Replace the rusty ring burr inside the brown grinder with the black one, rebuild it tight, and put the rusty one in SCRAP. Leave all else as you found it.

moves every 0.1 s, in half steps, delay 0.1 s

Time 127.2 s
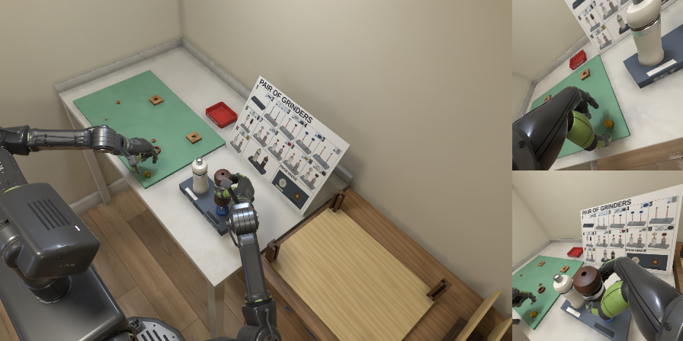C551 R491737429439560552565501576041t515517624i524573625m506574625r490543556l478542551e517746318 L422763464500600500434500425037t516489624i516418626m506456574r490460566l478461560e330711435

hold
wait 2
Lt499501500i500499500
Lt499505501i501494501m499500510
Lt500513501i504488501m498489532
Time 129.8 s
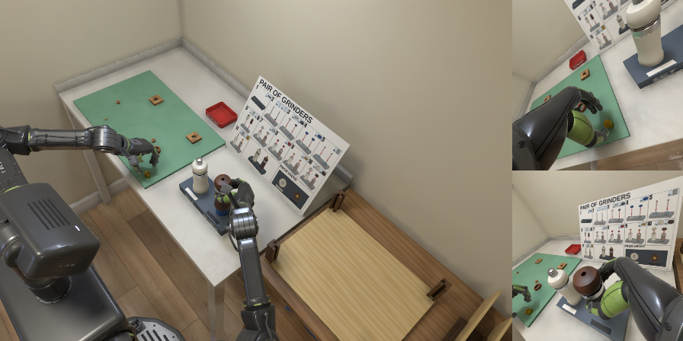C551 R491743428439561552565501576041t516517624i524573625m506574625r490543556l478542551e516749316 L422763464500600500434500425036t515478624i524428625m506427625r490460566l479461559e330711435

Lt500499500m500502500
R500498497
hold
Lt500501500
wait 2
R500498497
R499502496
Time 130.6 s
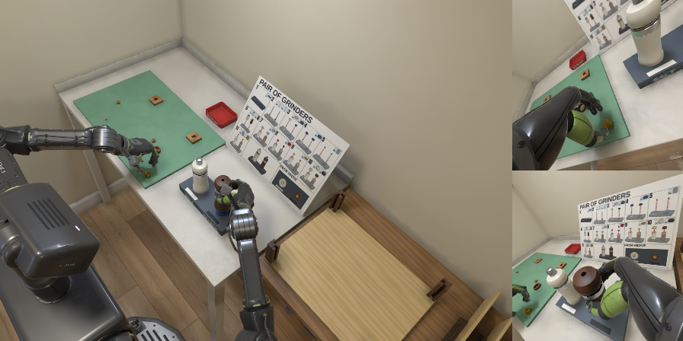C551 R491744428439561552565501576041t516517624i524573625m506574625r490543556l478542551e515750316 L422763464500600500434500425034t515478624i524429625m506429625r490460566l479461559e330711435

R497506494
R497508494501500499500
R499508496
R500508497
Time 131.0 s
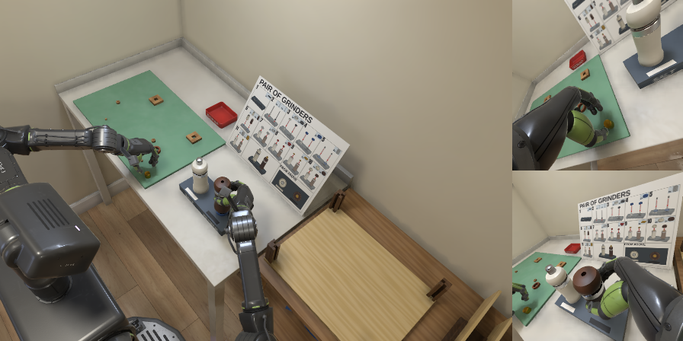C551 R491746428440561552565500576041t516517624i524573625m506574625r490543556l478542551e515751315 L422763464500600500434500425034t515478624i524429625m506429625r490460566l479461559e330711435

R500508497
R500508497
R500508497
R500508497
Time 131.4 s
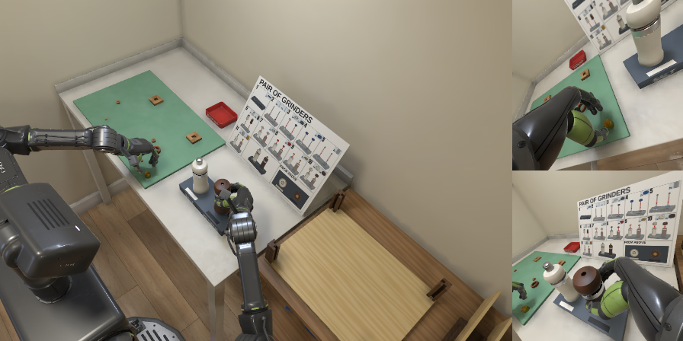C551 R491748428440561552565500576041t516517624i524573625m506574625r490543556l478542551e515752315 L422763464500600500434500425034t515478624i524429625m506429625r490460566l479461559e330711435

R500508497
R500506497
R500508497
R500508497
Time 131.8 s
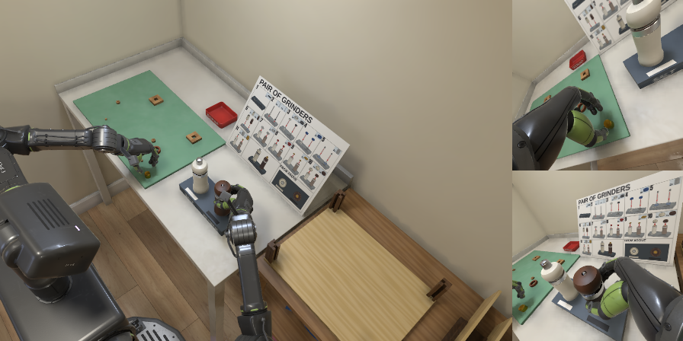C551 R491751428440561552565500576041t516517624i524573625m506574625r490543556l478542551e514753314 L422763464500600500434500425034t515478624i524429625m506429625r490460566l479461559e330711435

R500508497
R500506497
R499508496
R499508496
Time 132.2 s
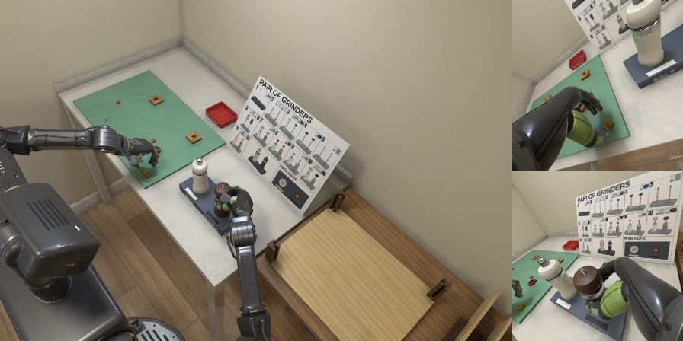C551 R491753428440561552565500576041t516517624i524573625m506574625r490543556l478542551e514754313 L422763464500600500434500425034t515478624i524429625m506429625r490460566l479461559e330711435

R500508497
R500496497
hold
hold
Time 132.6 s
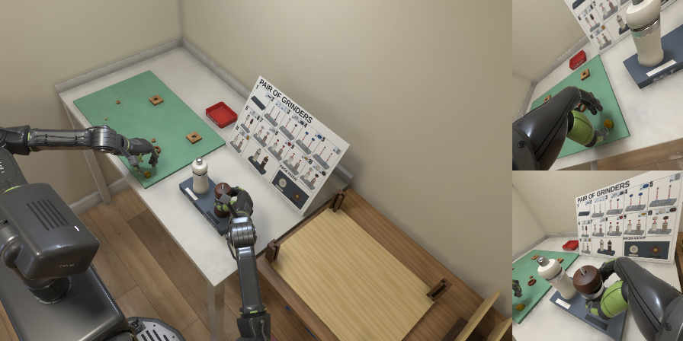C551 R491753427440561552565500576041t517517624i524573625m506573625r490543556l478542551e514754313 L422763464500600500434500425034t515478624i524429625m506429625r490460566l479461559e330711435

Rt501532490i499486497m499484494
hold
hold
L499510499t500499500i500501500m500501500
